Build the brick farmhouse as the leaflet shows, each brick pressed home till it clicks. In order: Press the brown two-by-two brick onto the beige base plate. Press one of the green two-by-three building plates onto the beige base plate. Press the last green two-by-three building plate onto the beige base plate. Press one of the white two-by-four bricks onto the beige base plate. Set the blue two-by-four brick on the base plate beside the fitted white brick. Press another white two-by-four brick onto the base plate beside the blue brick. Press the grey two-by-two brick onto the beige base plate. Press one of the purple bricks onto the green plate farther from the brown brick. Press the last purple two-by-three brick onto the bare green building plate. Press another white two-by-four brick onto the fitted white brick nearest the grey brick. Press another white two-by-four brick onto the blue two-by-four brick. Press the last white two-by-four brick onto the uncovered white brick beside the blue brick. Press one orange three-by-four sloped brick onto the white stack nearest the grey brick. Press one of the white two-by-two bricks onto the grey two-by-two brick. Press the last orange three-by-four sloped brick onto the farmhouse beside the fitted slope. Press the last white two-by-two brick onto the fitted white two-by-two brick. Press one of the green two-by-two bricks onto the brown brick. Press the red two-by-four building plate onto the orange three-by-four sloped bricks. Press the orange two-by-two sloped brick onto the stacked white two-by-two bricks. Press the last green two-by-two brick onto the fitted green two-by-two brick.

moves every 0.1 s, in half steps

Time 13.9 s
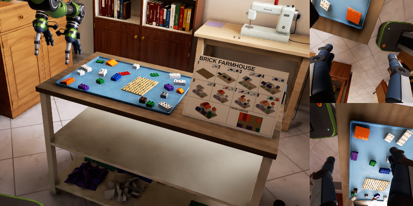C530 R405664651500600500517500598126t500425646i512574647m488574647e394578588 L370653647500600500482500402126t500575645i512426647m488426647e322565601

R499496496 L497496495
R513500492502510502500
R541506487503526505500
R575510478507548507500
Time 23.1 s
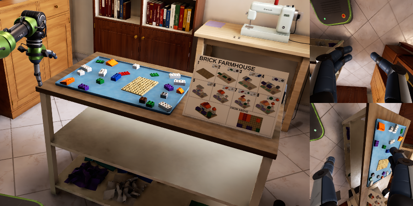C530 R393651578511585551518448584126t500425646i512574647m488574647e374594480 L252650614500600500407500538043t500531645i512470647m488470647e275602522

hold
hold
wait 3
R502502498
R504504499
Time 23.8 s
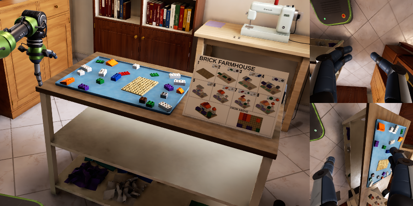C530 R393651578511586551517448584126t500425646i512574647m488574647e374594480 L252650614500600500407500538043t500531645i512470647m488470647e275602522

hold
hold
R500500500
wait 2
B501499498
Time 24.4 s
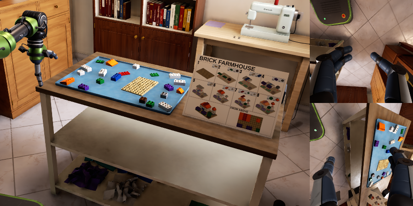C530 R394651578511586551518448584126t500425646i512574647m488574647e374594480 L252650614500600500407500538043t500531645i512470647m488470647e275602522

B502497490
B505493478
B508489465
B511485454
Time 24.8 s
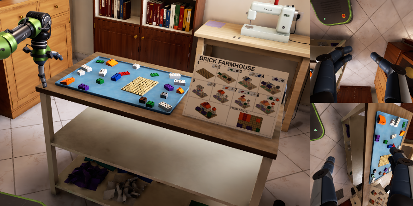C530 R401651575515585550523448582126t500425646i512574647m488574647e375594479 L263650621501600500411501545043t500531645i512470647m488470647e279602526

B513482443
B514479434
B516476428
B517474423
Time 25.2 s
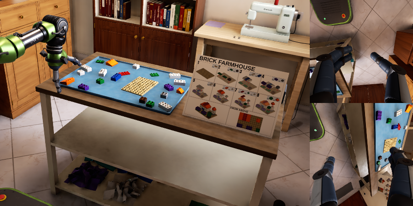C530 R422651563524586546539448576126t500425646i512574647m488574647e377594474 L295650635501600500421500561043t500531645i512470647m488470647e291602538

B517474420
B517474419
B517474421
B516475424
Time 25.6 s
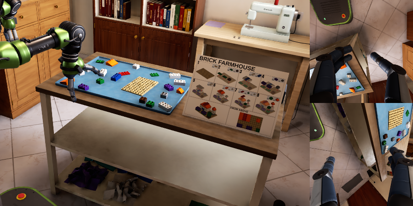C530 R441651546532586540554448567126t500425646i512574647m488574647e379594468 L332650642500600500435500576043t500531645i512470647m488470647e310602550

B515477429
B514480437
B512483446
R496498499 B509486457
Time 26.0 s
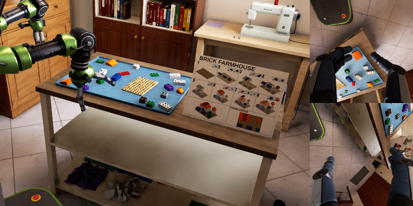C530 R457652526540586533566448555126t500425646i512574647m488574647e380594463 L368650642500600500451500587043t500531645i512470647m488470647e327602555

B507490468
B505494481
B502498491
B503500491
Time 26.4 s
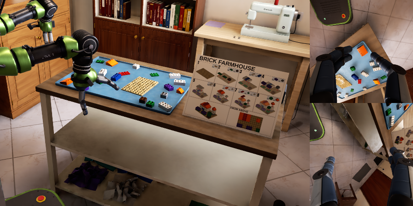C530 R460652520541586531569448551126t500425646i512574647m488574647e379594461 L377650641500600500456500590043t500531645i512470647m488470647e333602557

B508501481
B515500468
B520499456
B524498446
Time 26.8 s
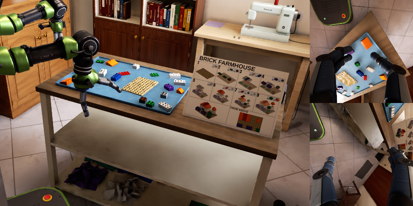C530 R463651515545585526573448544126t500425646i512574647m488574647e379594463 L394650643501600500465500594043t500531645i512470647m488470647e340602562

B528498436
B532498429
B534498423
B535498420
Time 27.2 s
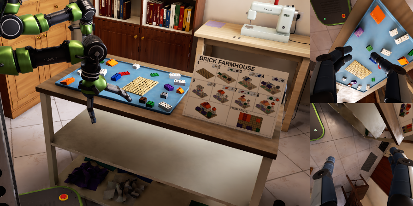C530 R472651503548586518580448530126t500425646i512574647m488574647e378594468 L426650642500600500482500598043t500531645i512470647m488470647e360602573

B535498419
B535498420
B533498423
B531498427
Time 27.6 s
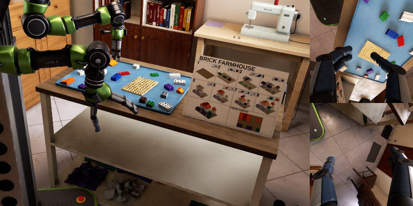C530 R478651485551586505585448509126t500425646i512574647m488574647e379594474 L469650631500600500508500600043t500531645i512470647m488470647e385602580

B529498434
B525498443
B520499454
B515500465
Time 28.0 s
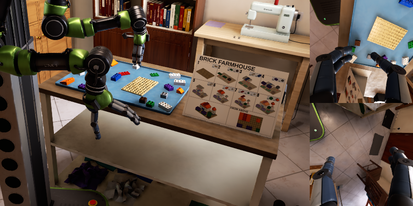C530 R480652474551586498586448496126t500425646i512574647m488574647e380594477 L492650619500600500522500597043t500531645i512470647m488470647e404602581

B510500477
B505500489
hold
hold
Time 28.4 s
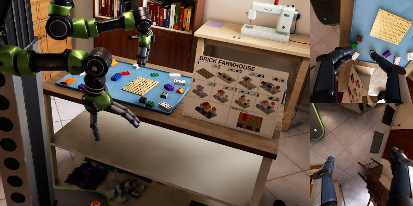C530 R480651470551586496585448493126t500425646i512574647m488574647e380594478 L498650615500600500526500596043t500531645i512470647m488470647e409602581

hold
hold
hold
hold
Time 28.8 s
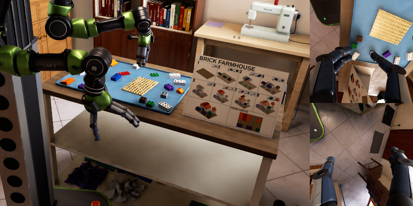C530 R480651470552586496585448493126t500425646i512574647m488574647e380594478 L498650615500600500526500596043t500531645i512470647m488470647e409602581

R500508500e500508500 L500508500e500508500
R498522500e500522500 L498522500e500522500
R498540500e500540500 L498540500e500540500
R498556500e500552500 L498556500e500552500
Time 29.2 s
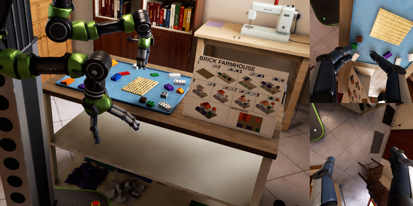C530 R480654470552586496585448493126t500425646i512574647m488574647e380597478 L498653615500600500526500596043t500531645i512470647m488470647e409605581

R500568500e500558500 L500568500e500558500
R500568500e500558500 L500568500e500558500
R500564500e500558500 L500562500e500558500
R498556500e500558500 L498556500e500558500
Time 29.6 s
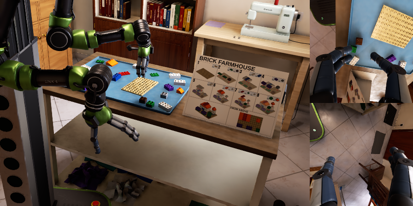C530 R480665470552586496585448493126t500425646i512574647m488574647e380606478 L498663615500600500526500596043t500531645i512470647m488470647e409614581

R498556500e500558500 L498556500e500558500
R498552500e500558500 L498554500e500558500
R500542500e500556500 L500542500e502556500
hold
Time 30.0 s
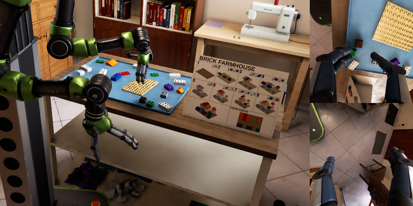C530 R480673470551586496585448493126t500425646i512574647m488574647e380615478 L498672615500600500526500596043t500531645i512470647m488470647e409623581

L500510500
hold
R498502500
hold
hold
